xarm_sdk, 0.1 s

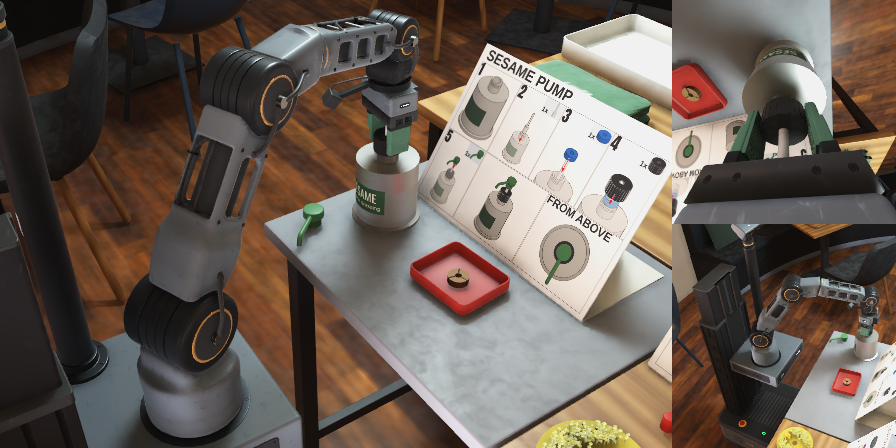R 525 199 157, 1 -1 -100, 6 100 -1, 49. Base. Camera -174 -798 885, 41 69 -60, 86 -52 -1
arm.set_servo_cartesian([525.5, 198.6, 157.4, -179.6, 0.6, 176.6])
arm.set_gripper_position(443)
base.move(0.0, 0.0, 0.0)

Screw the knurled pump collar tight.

arm.set_servo_cartesian([524.5, 198.8, 156.4, -180.1, 0.5, 149.1])
arm.set_gripper_position(355)
